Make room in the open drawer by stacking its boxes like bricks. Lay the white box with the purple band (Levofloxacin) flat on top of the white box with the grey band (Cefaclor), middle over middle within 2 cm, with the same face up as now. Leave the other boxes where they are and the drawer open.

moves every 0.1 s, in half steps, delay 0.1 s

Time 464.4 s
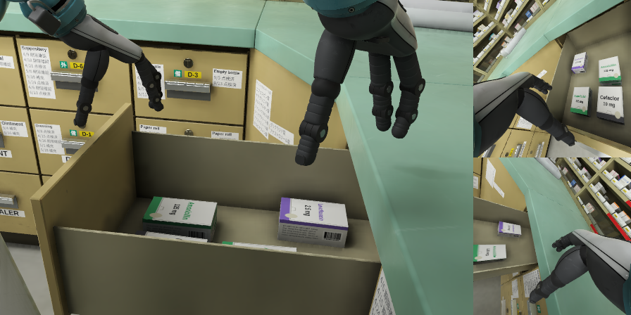C527 R527538336500600500579500562096t515488623i521606624m504606625e556494266 L460558396500600500421500438096t515512623i521394624m504394625e382553384

hold
Lt500501499i500498499
Lt500508497i500491496m500495498
Lt499515492i500485491m500486492
Lt500520487i500478485m500483488
Lt500517487m500484488
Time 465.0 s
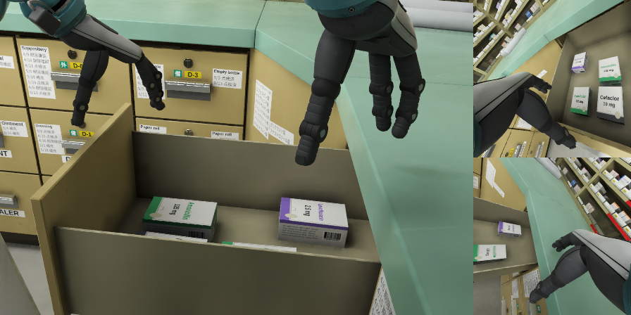C527 R527538336500600500579500562096t515488623i521606624m504606625e556494266 L460558396500600500421500438096t515522619i521386621m504385621e382553384

Lt500511490i500489490m500491492
L500500500i500494493m500492493
Lt500502497i500497497m500495496
hold
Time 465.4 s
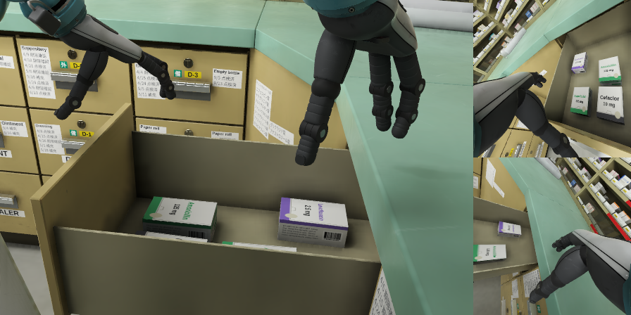C527 R527538336500600500579500562096t515488623i521606624m504606625e556494266 L460558396500600500421500438096t515536607i521371608m504372610e382553384

hold
L507504500497502499500
L517508501494508499500
L527514502492512498500e518508506
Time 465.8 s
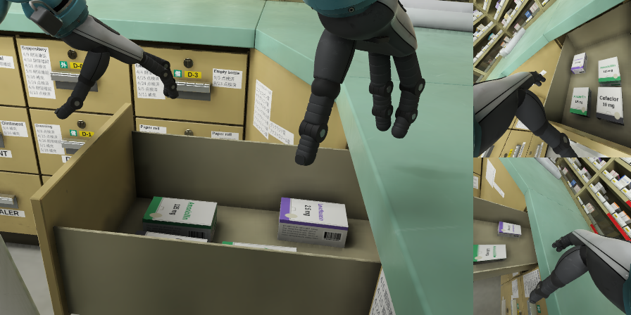C527 R527538336500600500579500562096t515488623i521606624m504606625e556494266 L461559396500600499421499439096t515536606i521370607m504370608e382553385

L537520503489516497500e526514505
L550524502486520497500e533514508
L561528500485524495500
L570534499485526495500
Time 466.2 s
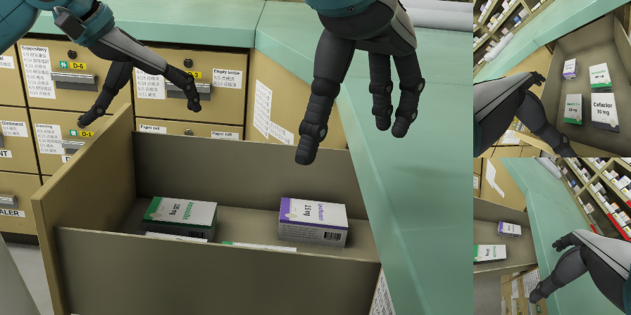C527 R527538336500600500579500562096t515488623i521606624m504606625e556494266 L472564396501599489412495452096t515536606i521370607m504370608e390555387

L578540497484530493500e550512512
L586542494486532492500e553508514
L589544492489532493500e559504516
L593546490491532494500e563500515
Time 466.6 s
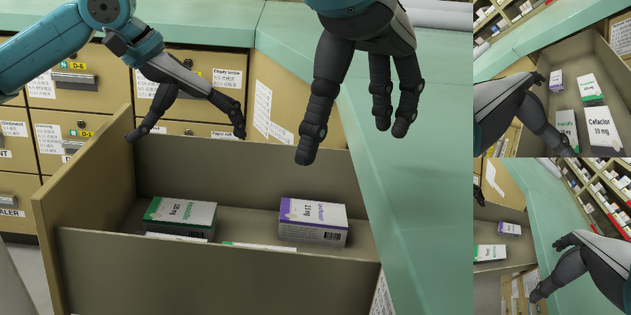C527 R527538336500600500579500562096t515488623i521606624m504606625e556494266 L489573395501598478404495474096t515536606i521370607m504370608e402557390

L591548491496530493500e563494515
L587548493499528494500e563488515
L582550496503526493500e563482515
L577548502507522496500e562478513
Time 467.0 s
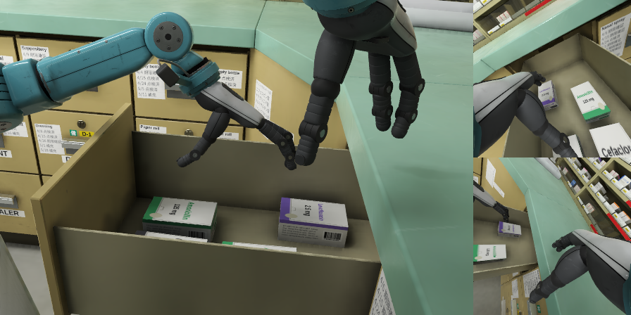C527 R527538336500600500579500562096t515488623i521606624m504606625e556494266 L508583394499597476400498495096t515536606i521370607m504370608e416554393

L567546510512520497500e559474513
L560542517515518498500e554470511
L549536526516514500500e547470508
L539528530518512498500e542470507
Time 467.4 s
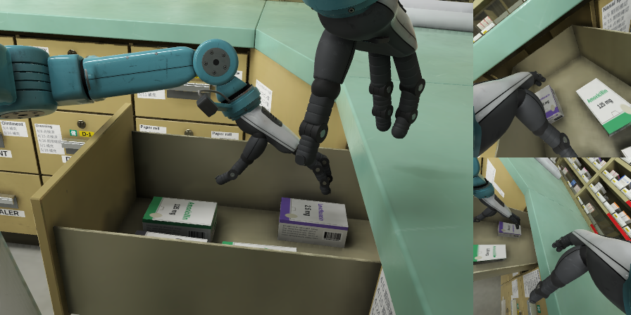C527 R527538336500600500579500562096t515488623i521606624m504606625e556494266 L521593397496599486400498509096t515536606i521370607m504370608e428548396

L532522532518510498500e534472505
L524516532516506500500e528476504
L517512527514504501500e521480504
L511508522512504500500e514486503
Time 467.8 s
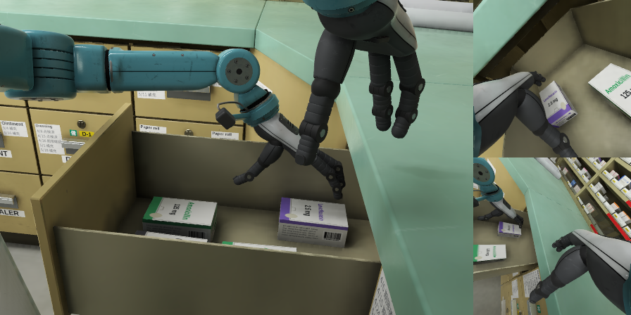C527 R527538336500600500579500562096t515488623i521606624m504606625e556494266 L526596404496600498401496514096t515536606i521370607m504370608e435543397

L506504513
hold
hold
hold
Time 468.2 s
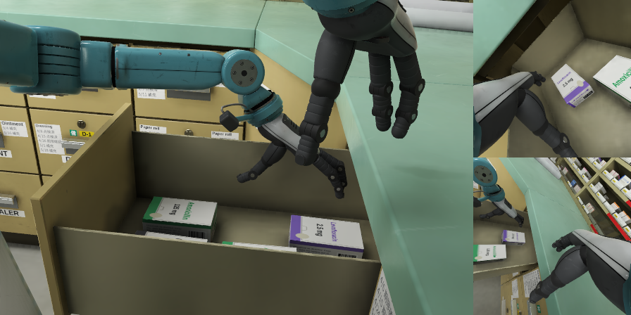C527 R527538336500600500579500562096t515488623i521606624m504606625e556494266 L527597406496600500401496515096t515536606i521370607m504370608e436542397

hold
L520508487
L545518475498500501500t500497503i500504504m500503503
L561526462497500502500t500495505i500507505m500505504
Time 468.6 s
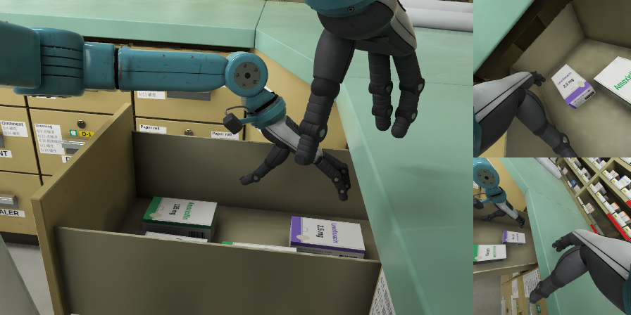C527 R527538336500600500579500562096t515488623i521606624m504606625e556494266 L530598404496600500401496515096t515536606i521370607m504370608e437543396

L563530457496500500500i500507506m500505505
L549536454t500497503m500505504
L530540453497500499500t500497503
L511536460
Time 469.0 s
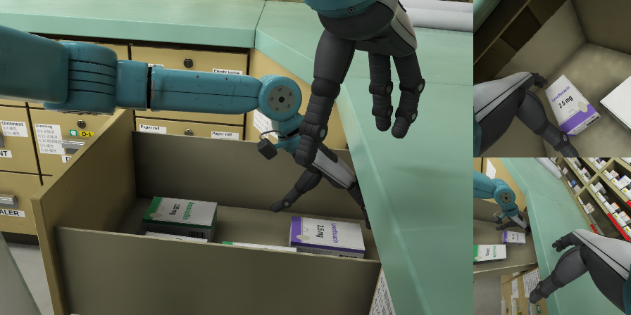C527 R527538336500600500579500562096t515488623i521606624m504606625e556494266 L541606394495600497401496515096t515531611i521377614m504376614e451547388

L501528471t500498500i500503501m500502500
L497516483t500501499i500500499m500501500
Lt500499500i500502501
Lt500495503i500504502m500502501
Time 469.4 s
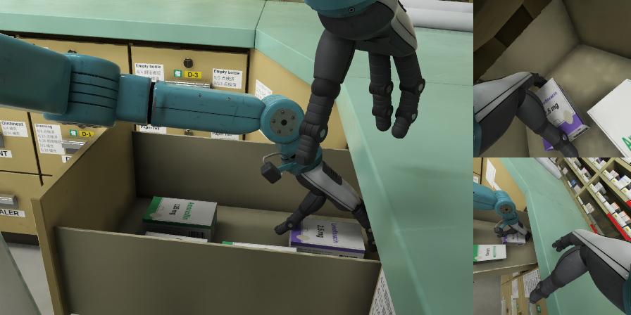C527 R527538336500600500579500562096t515488623i521606624m504606625e556494266 L541610390495600497401496515096t515530612i521379614m504378614e450549387

Lt500490506i500508504m500504502
Lt500492505i500508504
Lt500500501i500501501m500500501
Li500499500m500499500
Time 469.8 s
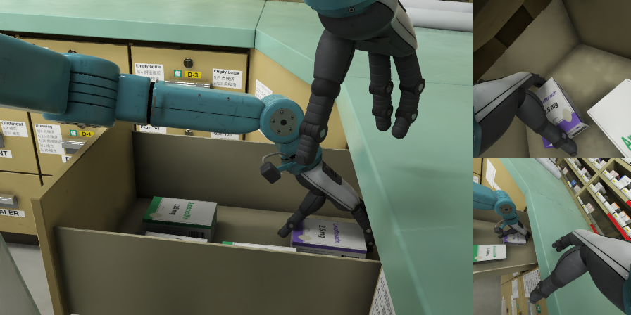C527 R527538336500600500579500562096t515488623i521606624m504606625e556494266 L541610390495600497401496515096t515523617i521385617m504381616e450549388

Lt500502499i500500501m500500501
L498498501t500497501i500503502m500503502
L487482501t500495502i500505503m500504502
L473460502t500494502i500506502m500504502e467478527
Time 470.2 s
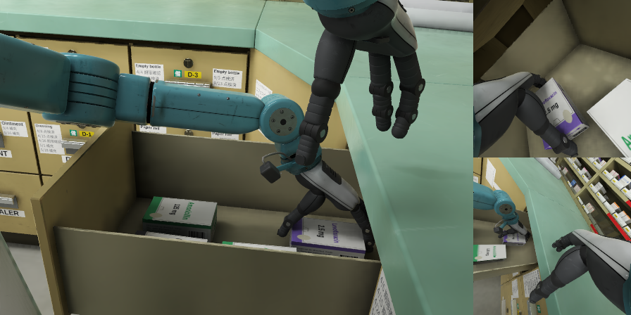C527 R527538336500600500579500562096t515488623i521606624m504606625e556494266 L541609390495600497401496515096t515523616i521386618m504382617e450549388

L456436506t500494503i500505503m500504502
L442424505t500495502i500504502
L427426500
L416436493t500497501i500503501m500502501
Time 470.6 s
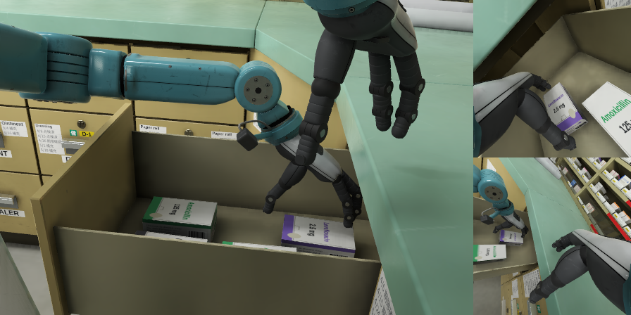C527 R527538336500600500579500562096t515488623i521606624m504606625e556494266 L529594391496600497401497515096t515516620i521392622m504386619e436542397

L416462486t500502500i500499501m500502503
L448488487t500497503i500503503m500507505
Li500500501m500508505
Lt500497502i500505502m500504503
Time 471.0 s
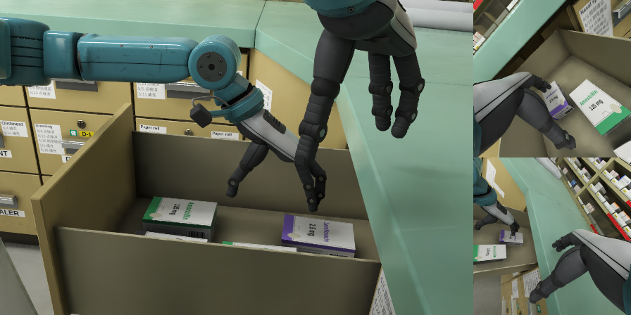C527 R527538336500600500579500562096t515488623i521606624m504606625e556494266 L518589389496600497401496515096t515515622i521393624m504392624e424540400

Lt500497501m500504501
Lm500499500
L510508501t500501500i500496499m500498499
L528518504t500508497i500488495m500491496
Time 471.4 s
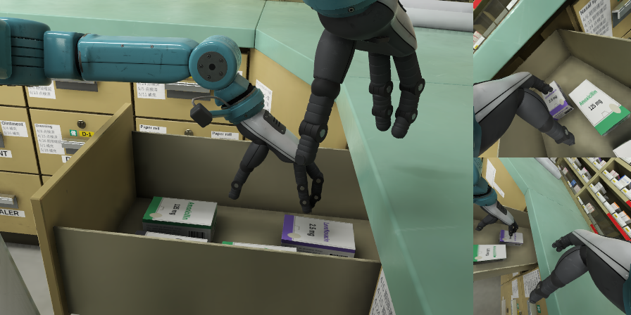C527 R527538336500600500579500562096t515488623i521606624m504606625e556494266 L518589389496600497401496515096t515512623i521399626m504394625e425540399

L541526505500502500500t500513493i500483491m500486492
L545528505t500513492i500483491m500487492
L545528505500504500500t502509494i501486491m500492494
L545528505t500504497i501494495
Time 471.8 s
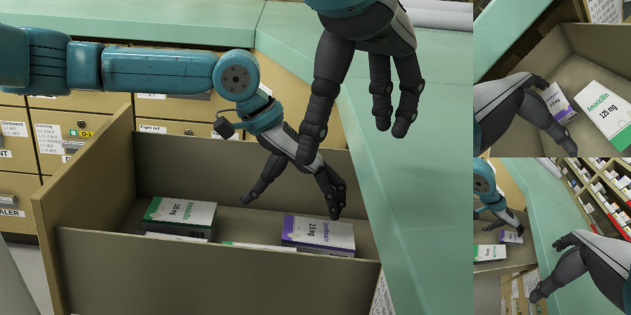C527 R527538336500600500579500562096t515488623i521606624m504606625e556494266 L527595390495600496402496517096t515527616i521381617m504379617e435544396

L544530506502502499500
L541532505502502499500t498500499
L534538505t500500499
L524544504
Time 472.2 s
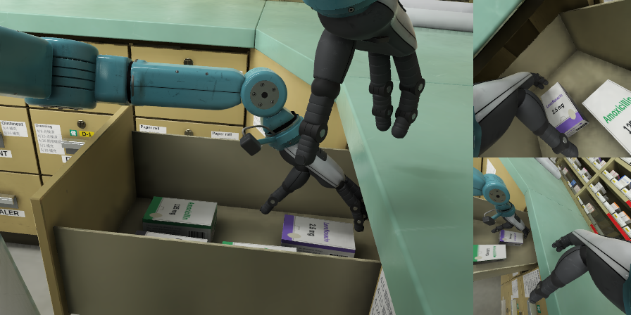C527 R527538336500600500579500562096t515488623i521606624m504606625e556494266 L536602391495600497402496518096t515527614i522379614m504378616e444546392

L513544502
L506540501
L503526501
L500512500
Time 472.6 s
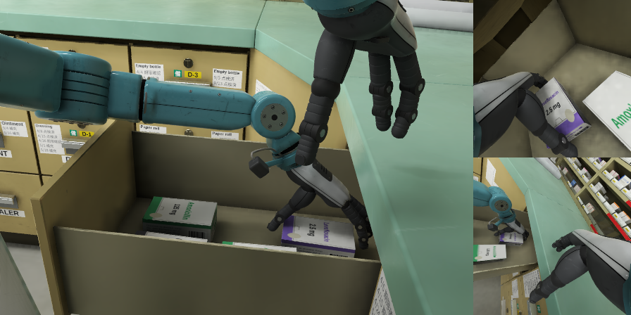C527 R527538336500600500579500562096t515488623i521606624m504606625e556494266 L538611391495600497402496518096t515527614i522379614m504378616e447550389

hold
hold
Lt501497502i500503502m500503502
Lt501491506i500509506m500509506
Lt500488507i500511508m500512508
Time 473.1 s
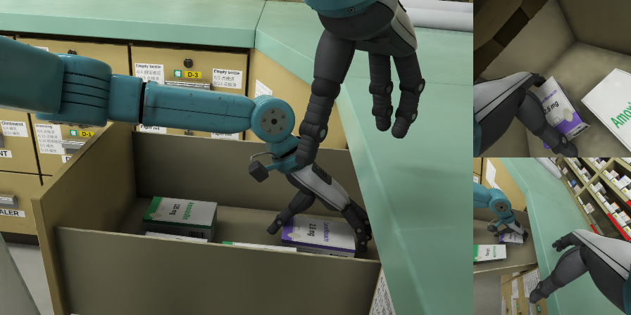C527 R527538336500600500579500562096t515488623i521606624m504606625e556494266 L538611391495600497402496518096t515525616i521382616m504381618e447550389

Lt500496503i500511507m500512507
Lt500504497i500499499m500512505
Lt501501499i499508503m500498499
Lt500494502i499508503m500496498
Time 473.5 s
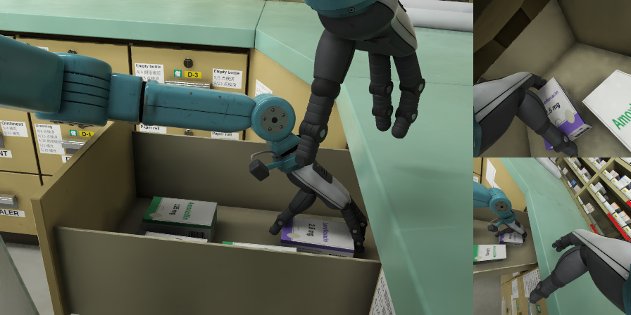C527 R527538336500600500579500562096t515488623i521606624m504606625e556494266 L538610391496600497402496518096t515526616i522385619m504392624e447550389

Lt500491504i499508504
Li500506503m500501500
Li500508503m500503501
Lt500495502
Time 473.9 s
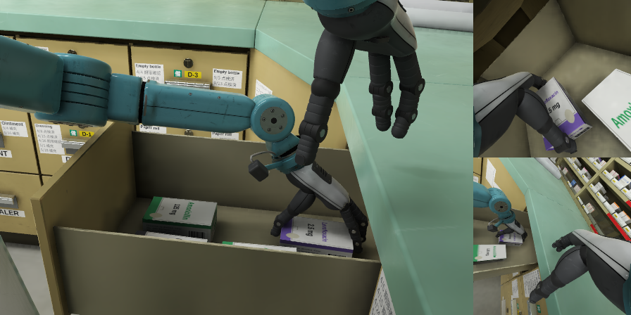C527 R527538336500600500579500562096t515488623i521606624m504606625e556494266 L538610391496600497402497518096t515521618i522387620m504390623e447550389

Lt500495502i500510504m500502501
Lt500494502m500502500
Lt500493502i499510504
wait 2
L500492500
L500480500
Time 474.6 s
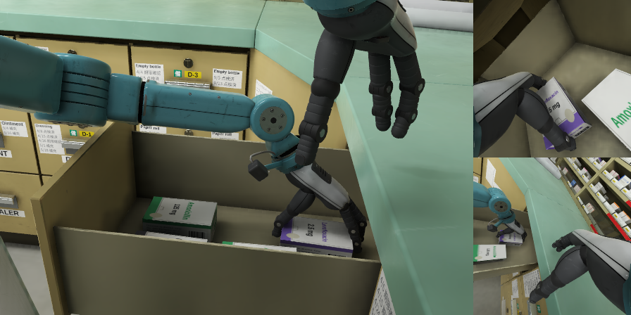C527 R527538336500600500579500562096t515488623i521606624m504606625e556494266 L538610391496600497402496518096t515518619i521387621m504392623e447550389

L498462501
L493452500
L480450503e476474522
L467456504e465476526
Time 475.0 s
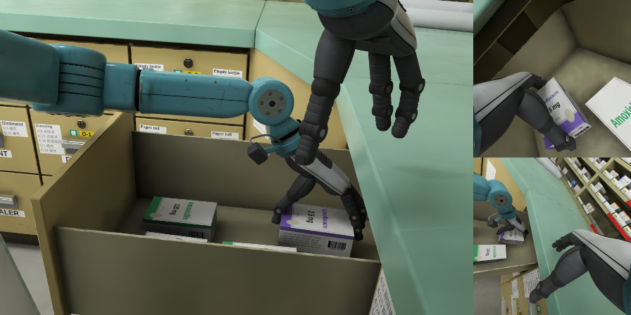C527 R527538336500600500579500562096t515488623i521606624m504606625e556494266 L536601392496600497402496518096t515518619i521387621m504392623e444546392

L463464504t499496501i500510504m500502501
L467474504
L479484504
hold
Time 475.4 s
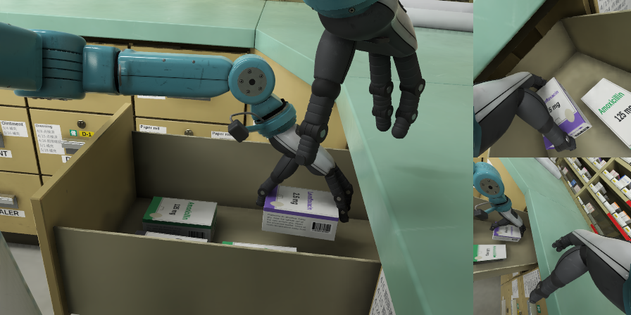C527 R527538336500600500579500562096t515488623i521606624m504606625e556494266 L529595392496600497402496518096t515518619i522387621m504392624e437543396

hold
hold
L473500491
L445498482
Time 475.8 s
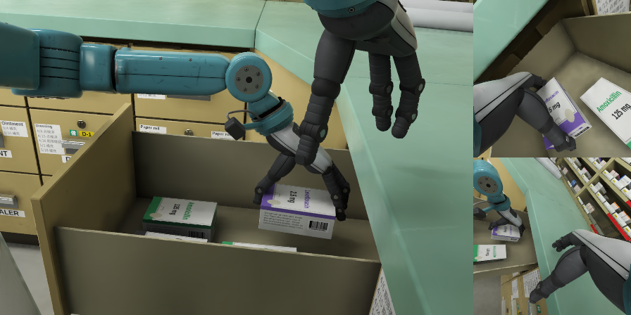C527 R527538336500600500579500562096t515488623i521606624m504606625e556494266 L527595392495600497402496518096t515518619i522387621m504392624e434543397

L421498478
L411500473499500498500
L402500471
L400500470498498497500
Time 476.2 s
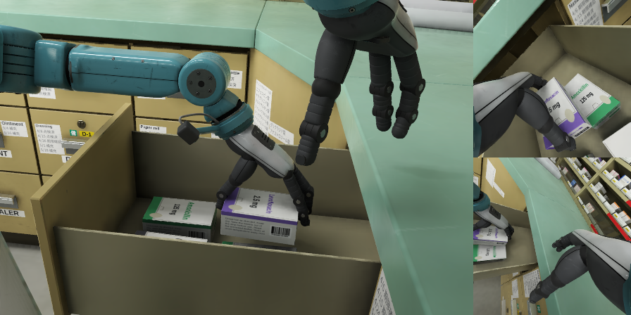C527 R527538336500600500579500562096t515488623i521606624m504606625e556494266 L509595386497600497402497518096t515518619i522387621m504392624e416542399

L401500469
L404500470
L413498473497500499500
L424500476
